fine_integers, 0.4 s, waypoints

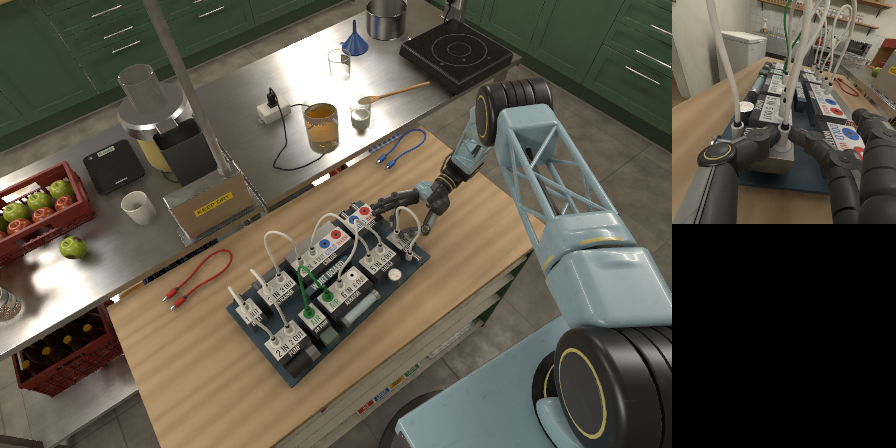R 632 -110 78, -20 95 -26, 96 24 15, 8, tips 0 -17 174, 30 94 177, 0 15 178, -30 95 177. Base. Camera 121 306 1087, 51 -22 -83, -48 -87 -7
63190,-11045,7767,-11176,-16177,-10370,789,0,-1655,17435,3034,9427,17662,0,1463,17751,-3034,9464,17664,0,0,0

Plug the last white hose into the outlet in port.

63259,-11281,7643,-11274,-16048,-10272,908,0,-1764,17440,3034,9426,17665,0,1595,17783,-3034,9477,17658,11,0,5
